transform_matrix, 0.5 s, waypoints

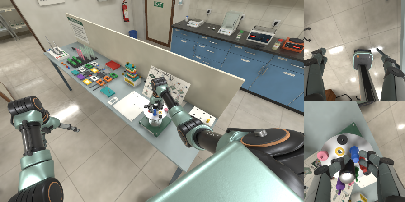R 586 -324 224, 4 6 -100, 17 98 6, 21, tips 0 -20 145, 12 18 146, -12 19 147. L 603 218 321, 0 0 -100, 0 -100 0, 126, tips 0 75 145, 12 -74 147, -12 -74 147. Base. Head -29 47. Camera 125 -39 908, 59 -33 -74, -49 -87 0
right matrix: -0.984 0.173 0.036 0.586 0.174 0.983 0.056 -0.324 -0.026 0.062 -0.998 0.224; gripper: 0.021; thumb: 0.000 -0.020 0.145; index: 0.012 0.018 0.146; middle: -0.012 0.019 0.147
left matrix: 1.000 0.000 0.003 0.603 0.000 -1.000 -0.002 0.218 0.003 0.002 -1.000 0.321; gripper: 0.126; thumb: 0.000 0.075 0.145; index: 0.012 -0.074 0.147; middle: -0.012 -0.074 0.147
base: 0.000 0.000 0.000
head: -0.509 0.827

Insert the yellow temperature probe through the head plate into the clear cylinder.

right matrix: -0.996 0.082 0.032 0.539 0.084 0.995 0.057 -0.395 -0.027 0.059 -0.998 0.246; gripper: 0.023; middle: -0.012 0.020 0.146
left matrix: 1.000 0.000 0.004 0.603 0.000 -1.000 -0.002 0.218 0.004 0.002 -1.000 0.321
head: -0.511 0.826
